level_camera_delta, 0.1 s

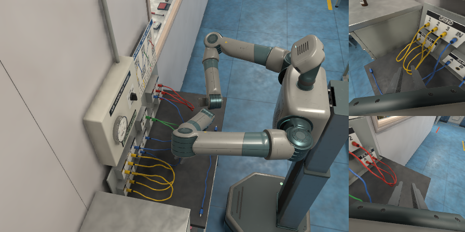R 127 1342 1283, -10 70 70, 99 1 14, 30. L -32 1342 878, -51 74 -43, -72 -10 68, 30. Base. Camera 1515, -3 75 66, 100 4 0

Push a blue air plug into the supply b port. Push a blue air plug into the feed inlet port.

R534538450500523499500 L529506436495482498500 B500500500
